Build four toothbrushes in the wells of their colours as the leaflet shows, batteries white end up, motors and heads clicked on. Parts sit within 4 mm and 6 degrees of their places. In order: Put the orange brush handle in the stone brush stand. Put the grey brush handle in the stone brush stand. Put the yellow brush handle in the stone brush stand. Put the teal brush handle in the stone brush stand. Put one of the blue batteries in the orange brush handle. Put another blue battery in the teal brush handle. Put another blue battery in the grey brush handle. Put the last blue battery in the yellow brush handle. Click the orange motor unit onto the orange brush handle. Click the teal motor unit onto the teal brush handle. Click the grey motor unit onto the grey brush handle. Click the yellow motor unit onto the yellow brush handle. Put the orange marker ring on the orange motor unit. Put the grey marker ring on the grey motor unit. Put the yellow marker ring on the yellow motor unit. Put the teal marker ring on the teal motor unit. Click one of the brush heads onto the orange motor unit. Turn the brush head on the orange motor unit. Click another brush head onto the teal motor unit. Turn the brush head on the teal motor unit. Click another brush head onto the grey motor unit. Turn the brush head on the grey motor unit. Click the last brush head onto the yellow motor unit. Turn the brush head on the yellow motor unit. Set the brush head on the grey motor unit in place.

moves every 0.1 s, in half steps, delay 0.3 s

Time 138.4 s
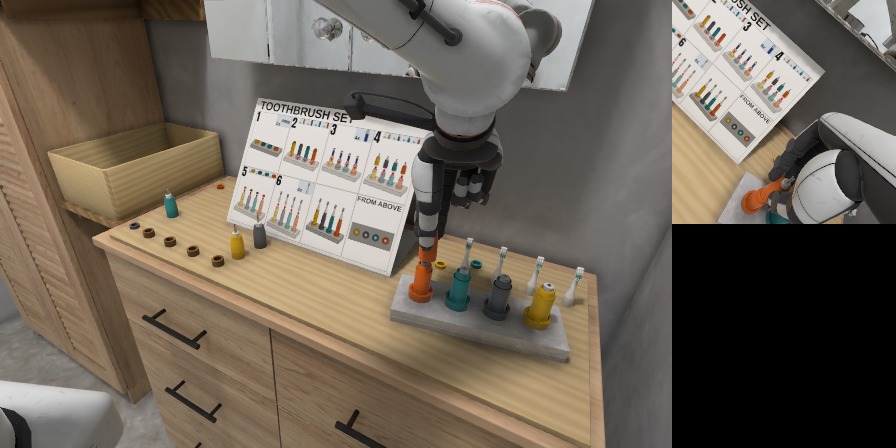C529 R538572377500600500532500595013t521548677i535579679m508585678r485561580l469559572e443471310

R500498500506500507500
R502500500508500508500
R502504500
R498508499
R496510499
R498510499
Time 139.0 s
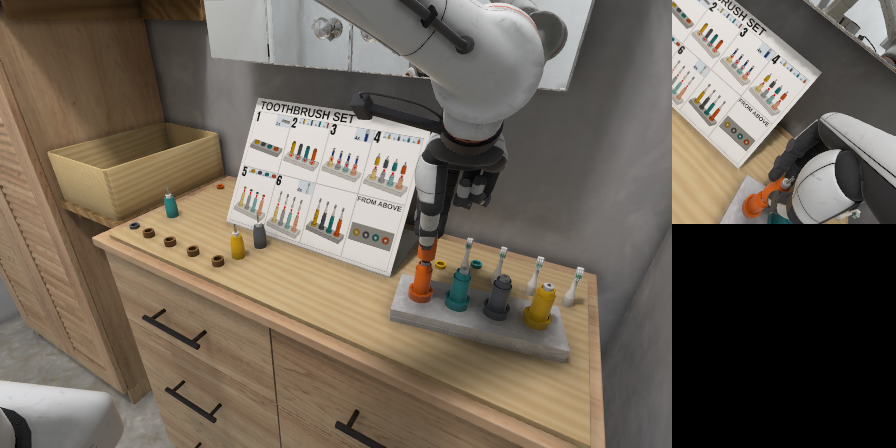C529 R539573378496600504532497595013t521548677i535579679m508585678r485561580l469559572e444472310

R498508500
R498508500
R498508499
R498508499
R498508500
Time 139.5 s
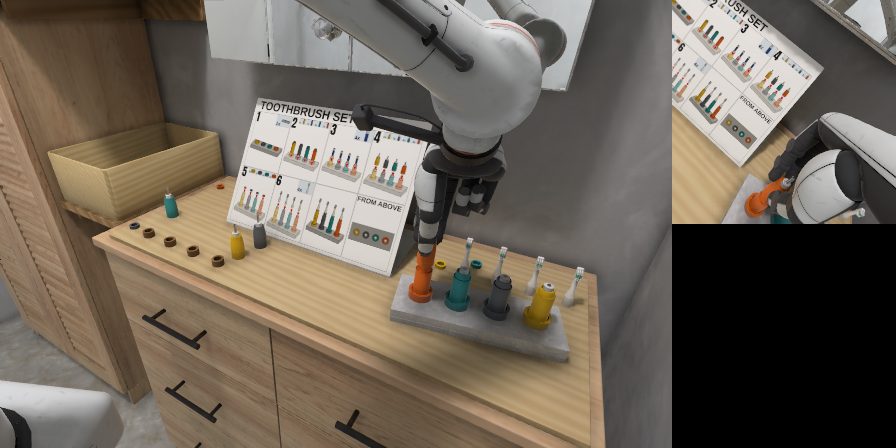C529 R538575378496600504532497595013t521548677i535579679m508585678r485561580l469559572e446472310

R498508500
hold
hold
R498502499t504516495i497491497m500493497
R498504499t505524492i496487495m500489495l500500501
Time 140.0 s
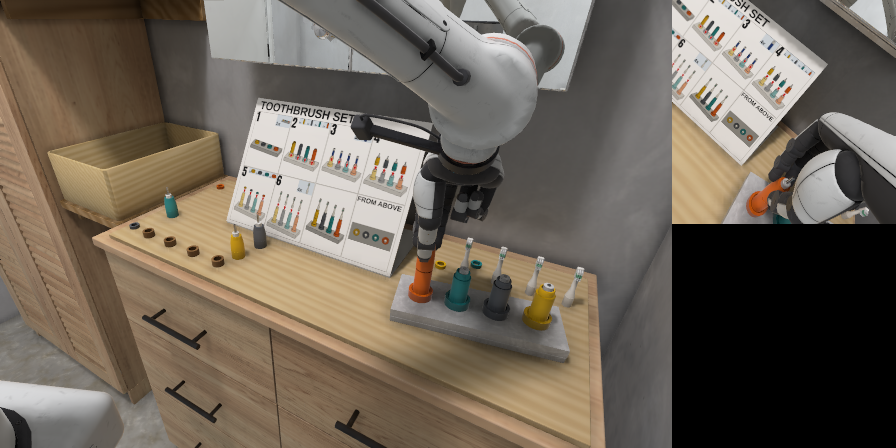C529 R538578378496600504532497595013t521548677i535579679m508585678r485561580l469559572e447473310

R498508499t505529489i496484494m500487494
R498514499t505529489
R498518499l501500500
R498522499
R498526499
R496530499t502528490i496485494
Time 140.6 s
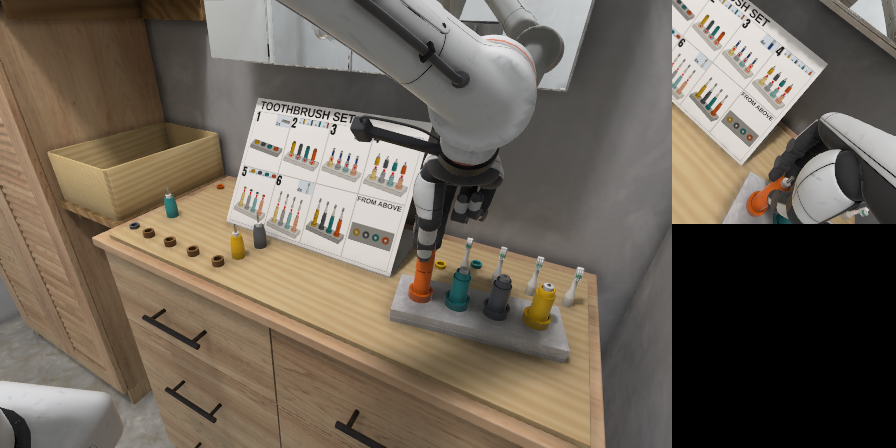C529 R539578378497600505532497595011t522549676i535579679m509585677r485561580l468559573e447473310

R496536499
R496540499
R498542499
R500500502500500500500
R500500502
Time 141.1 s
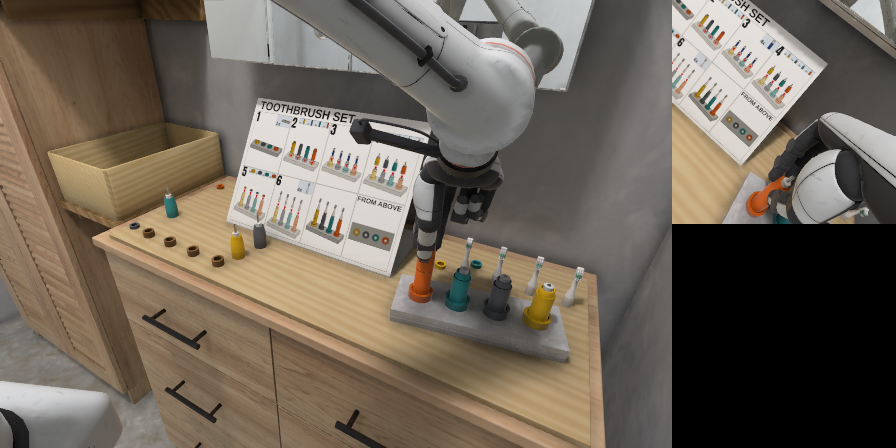C529 R539579378497600505532496595011t522549676i535579678m509584677r485561580l469559573e447473310

hold
hold
hold
hold
R498498500
